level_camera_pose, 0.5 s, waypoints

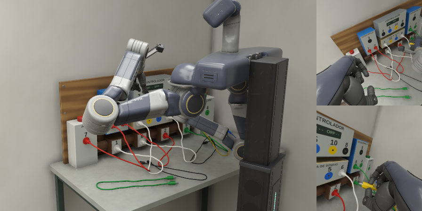R 117 545 1815, -16 72 68, 45 -56 70, 1, tips 18 35 106, 18 57 108, 6 45 63, -11 44 56, -22 42 51. L -59 340 1440, 28 94 20, 52 3 -85, 13, tips 17 -27 106, 17 -67 108, 6 -43 74, -10 -40 66, -21 -39 60. Base. Camera 769, 0 26 97, 100 -1 0
R529636704484572568545444570001t500500500i500500500m500500500r500500500l500500500 L485585610528594520552503415013t500500500i500500500m500500500r500500500l500500500 B500500500

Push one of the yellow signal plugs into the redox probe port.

R525640707487576564553451569000t501513493i503486491 L486585610528594520552503415013t499500500m500499499
